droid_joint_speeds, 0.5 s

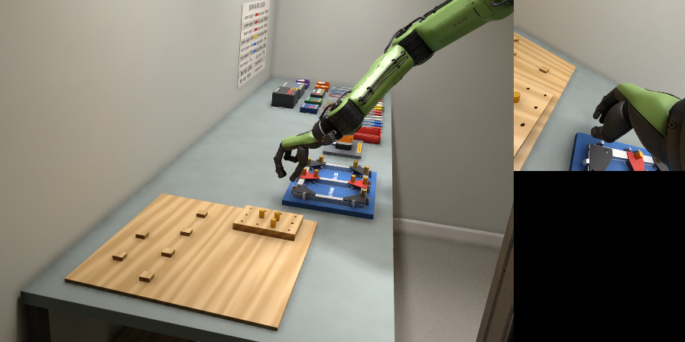R joints -32 54 89 -57 105, 269 -592 86, 4 -13 -99, 25 -96 14, 15, tips 15 32 124, 23 62 125, 6 62 126, -10 40 66. Torso joints 923. Base. Camera 1280 227 592, -69 -63 -36, -70 72 7

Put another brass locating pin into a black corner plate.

[0.81, -0.40, -0.27, -0.35, -0.64, 0.85, 0.000, 0.000, 0.000, 0.000, 0.000, 0.000, 0.000, 0.000, 0.000, 0.000, 0.000, 0.000, 0.000, 0.000, 0.000, 0.000]
